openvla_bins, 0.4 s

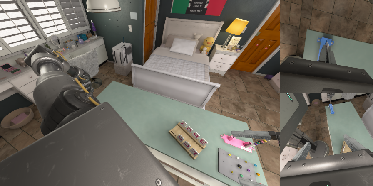R 278 171 264, -68 19 71, 40 -71 57, 110. L -469 48 881, -27 56 78, 42 -66 62, 3. Base. Camera 795, 0 -69 -72

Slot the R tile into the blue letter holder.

128 128 128 128 128 128 255 127 134 134 128 127 127 0 128 128 128
